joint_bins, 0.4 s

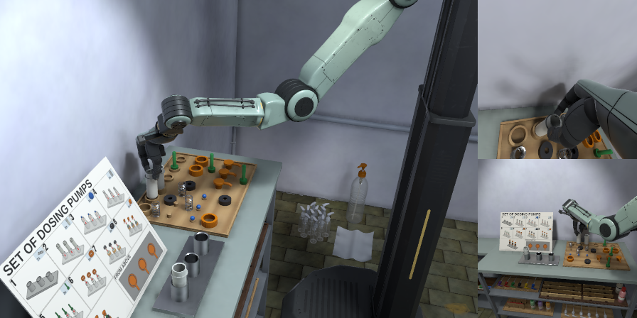R joints -32 37 62 -36 -89 74, 703 258 116, 0 0 -100, 72 -69 0, 14, tips 19 32 148, 21 76 150, 9 53 80, -14 50 71. Torso joints 742. Camera 267 1446 883, 13 -86 -50, -98 -17 4

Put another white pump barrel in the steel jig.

110 128 155 125 101 121 0 128 128 128 128 128 128 128 129 127 128 129 126 128
